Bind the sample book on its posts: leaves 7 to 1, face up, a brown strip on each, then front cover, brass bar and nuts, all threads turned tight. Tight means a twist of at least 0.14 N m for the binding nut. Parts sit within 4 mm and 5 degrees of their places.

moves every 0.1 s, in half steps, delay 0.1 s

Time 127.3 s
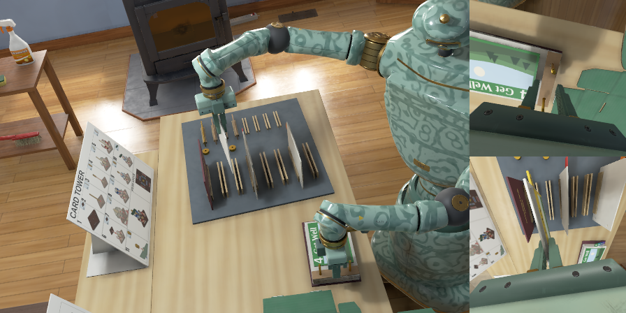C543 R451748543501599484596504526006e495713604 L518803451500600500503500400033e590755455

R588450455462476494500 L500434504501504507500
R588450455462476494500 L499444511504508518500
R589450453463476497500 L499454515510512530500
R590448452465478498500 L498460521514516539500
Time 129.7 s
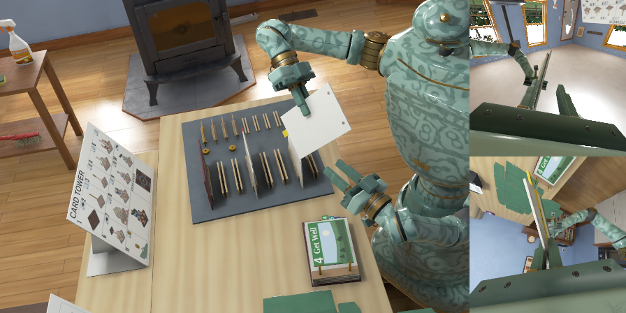C543 R513711504532563429571533562006e496712607 L521733480440471575429477434036e608789466

R502500501 L511468514510514530500
L506482510507508517500
L504496505502502505500
L504500502499500502500
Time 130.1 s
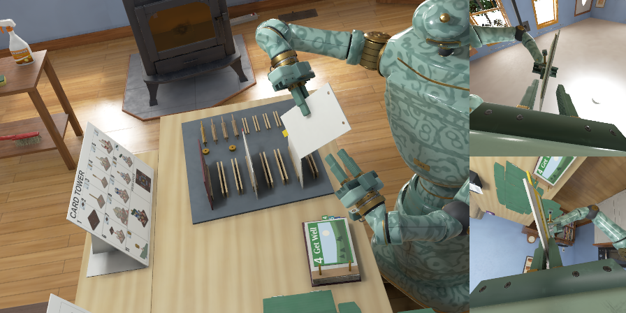C543 R513711504532563429571533562006e496712607 L523727483454456577428468438036e602788472

hold
hold
L495496511
L488488523
L480478539502498501500
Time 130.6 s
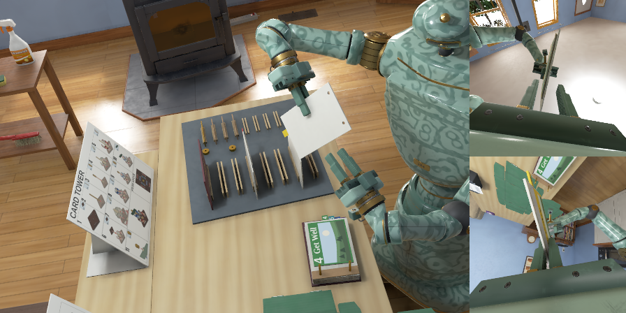C543 R513710504532563429571533562006e496712607 L522726484454456577428467438036e601788473

L474472552
L475472550500498500500
L478478538
L486488522
